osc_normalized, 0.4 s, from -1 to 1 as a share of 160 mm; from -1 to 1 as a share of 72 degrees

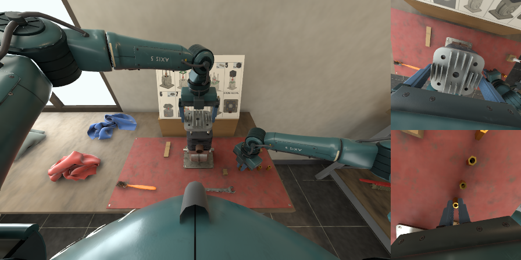R 414 -217 28, 0 0 -100, -86 -51 0, 12. L 486 -11 266, 1 0 -100, 0 -100 0, 104. Base. Head 0 46. Camera 110 -1 592, 70 0 -72, 0 -100 0

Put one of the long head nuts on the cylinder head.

[0.000, 0.000, 0.000, 0.000, 0.000, 0.000, 1.00, 0.006, -0.025, -0.045, 0.000, 0.000, 0.000, -0.67, 0.000, 0.000, 0.000, 0.000, 0.000]
